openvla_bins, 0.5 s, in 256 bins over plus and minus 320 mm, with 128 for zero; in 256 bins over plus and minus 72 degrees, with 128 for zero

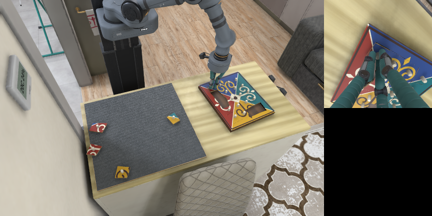R 266 -117 1175, 0 59 80, -12 -80 59, 10. Base. Camera 921, 0 -59 -81

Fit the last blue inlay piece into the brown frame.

128 130 130 128 128 128 0 128 128 128
